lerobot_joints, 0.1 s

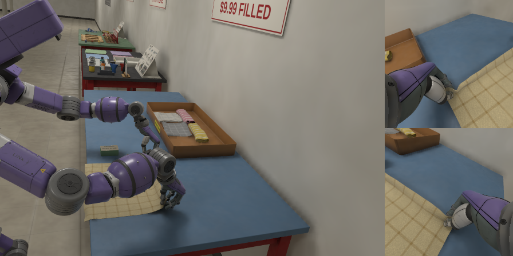R joints 89 29 -56 67 63 -68 23, 638 -140 32, -27 19 -94, 96 18 -23, 0, tips 15 41 125, 20 52 126, 3 49 125, -13 47 122. L joints 83 31 -41 62 63 -72 12, 638 198 33, -28 -28 -92, -96 18 23, 0, tips 14 -42 123, 22 -54 125, 4 -54 125, -12 -50 121. Torso joints 397. Base. Camera 363 -1011 694, 34 86 -37, 94 -32 12
{"right_j1.pos": 88.6, "right_j2.pos": 29.3, "right_j3.pos": -56.1, "right_j4.pos": 66.5, "right_j5.pos": 62.6, "right_j6.pos": -68.2, "right_j7.pos": 22.9, "right_grip.pos": 0, "right_thumb_x.pos": 14.6, "right_thumb_y.pos": 40.5, "right_thumb_z.pos": 125.0, "right_index_x.pos": 19.9, "right_index_y.pos": 51.7, "right_index_z.pos": 125.9, "right_middle_x.pos": 3.3, "right_middle_y.pos": 49.1, "right_middle_z.pos": 125.0, "right_ring_x.pos": -12.9, "right_ring_y.pos": 46.7, "right_ring_z.pos": 121.8, "left_j1.pos": 82.7, "left_j2.pos": 31.0, "left_j3.pos": -40.7, "left_j4.pos": 62.3, "left_j5.pos": 63.5, "left_j6.pos": -71.9, "left_j7.pos": 11.5, "left_grip.pos": 0, "left_thumb_x.pos": 14.3, "left_thumb_y.pos": -42.0, "left_thumb_z.pos": 122.6, "left_index_x.pos": 22.1, "left_index_y.pos": -54.3, "left_index_z.pos": 125.0, "left_middle_x.pos": 4.4, "left_middle_y.pos": -54.4, "left_middle_z.pos": 124.6, "left_ring_x.pos": -12.2, "left_ring_y.pos": -50.1, "left_ring_z.pos": 121.3, "t1.pos": 397.3, "forward.pos": 0.0, "left.pos": 0.0, "turn_left.pos": 0.0}

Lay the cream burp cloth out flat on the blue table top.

{"right_j1.pos": 89.1, "right_j2.pos": 27.5, "right_j3.pos": -56.3, "right_j4.pos": 63.1, "right_j5.pos": 61.5, "right_j6.pos": -66.2, "right_j7.pos": 21.2, "right_grip.pos": 0, "right_thumb_x.pos": 17.2, "right_thumb_y.pos": 61.0, "right_thumb_z.pos": 116.7, "right_index_x.pos": 19.5, "right_index_y.pos": 38.0, "right_index_z.pos": 120.1, "right_middle_x.pos": 4.0, "right_middle_y.pos": 45.1, "right_middle_z.pos": 122.9, "right_ring_x.pos": -12.9, "right_ring_y.pos": 47.2, "right_ring_z.pos": 121.9, "left_j1.pos": 83.7, "left_j2.pos": 29.5, "left_j3.pos": -41.1, "left_j4.pos": 59.0, "left_j5.pos": 62.4, "left_j6.pos": -70.0, "left_j7.pos": 9.1, "left_grip.pos": 0, "left_thumb_x.pos": 16.4, "left_thumb_y.pos": -53.6, "left_thumb_z.pos": 118.1, "left_index_x.pos": 20.7, "left_index_y.pos": -44.6, "left_index_z.pos": 121.0, "left_middle_x.pos": 4.5, "left_middle_y.pos": -51.9, "left_middle_z.pos": 123.6, "left_ring_x.pos": -12.2, "left_ring_y.pos": -50.1, "left_ring_z.pos": 121.3, "t1.pos": 397.3, "forward.pos": 0.2, "left.pos": 0.0, "turn_left.pos": 0.0}
